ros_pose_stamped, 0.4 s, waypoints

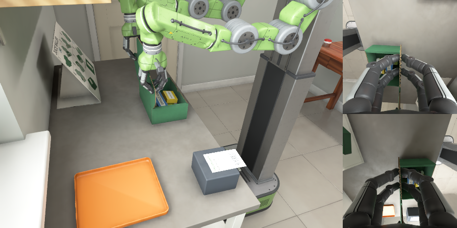R 611 -148 1057, -4 14 -99, -100 0 4, 0, tips 18 -7 146, 18 7 146, -18 8 146, -18 -6 146. L 610 134 1057, -4 -14 -99, 100 0 -4, 0, tips 19 8 146, 18 -6 146, -18 -5 147, -18 9 146. Base. Camera 814 882 1506, -28 -75 -59, -94 33 3
right_pose: {position: {x: 0.6107, y: -0.1479, z: 1.0573}, orientation: {x: -0.704, y: 0.706, z: 0.064, w: 0.035}}
right_gripper: {position: 0.0000}
right_thumb: {thumb_x: 0.0185, thumb_y: -0.0072, thumb_z: 0.1457}
right_index: {index_x: 0.0184, index_y: 0.0067, index_z: 0.1460}
right_middle: {middle_x: -0.0184, middle_y: 0.0081, middle_z: 0.1460}
right_ring: {ring_x: -0.0184, ring_y: -0.0058, ring_z: 0.1458}
left_pose: {position: {x: 0.6099, y: 0.1344, z: 1.0569}, orientation: {x: 0.705, y: 0.706, z: -0.063, w: 0.034}}
left_gripper: {position: 0.0000}
left_thumb: {thumb_x: 0.0186, thumb_y: 0.0082, thumb_z: 0.1464}
left_index: {index_x: 0.0184, index_y: -0.0057, index_z: 0.1457}
left_middle: {middle_x: -0.0184, middle_y: -0.0051, middle_z: 0.1467}
left_ring: {ring_x: -0.0184, ring_y: 0.0086, ring_z: 0.1462}
base: {forward: 0.0000, left: 0.0000, turn_left: 0.000}

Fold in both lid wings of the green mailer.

right_pose: {position: {x: 0.6016, y: -0.1500, z: 1.0604}, orientation: {x: -0.637, y: 0.767, z: 0.059, w: 0.038}}
right_thumb: {thumb_x: 0.0185, thumb_y: 0.0020, thumb_z: 0.1411}
right_index: {index_x: 0.0184, index_y: -0.0084, index_z: 0.1384}
right_middle: {middle_x: -0.0184, middle_y: -0.0058, middle_z: 0.1398}
right_ring: {ring_x: -0.0184, ring_y: 0.0080, ring_z: 0.1386}
left_pose: {position: {x: 0.6038, y: 0.1342, z: 1.0577}, orientation: {x: 0.635, y: 0.770, z: -0.057, w: 0.036}}
left_gripper: {position: 0.0003}
left_thumb: {thumb_x: 0.0186, thumb_y: -0.0022, thumb_z: 0.1417}
left_index: {index_x: 0.0184, index_y: 0.0090, index_z: 0.1379}
left_middle: {middle_x: -0.0184, middle_y: 0.0126, middle_z: 0.1378}
left_ring: {ring_x: -0.0184, ring_y: -0.0074, ring_z: 0.1385}
base: {forward: 0.0001, left: -0.0006, turn_left: 0.001}
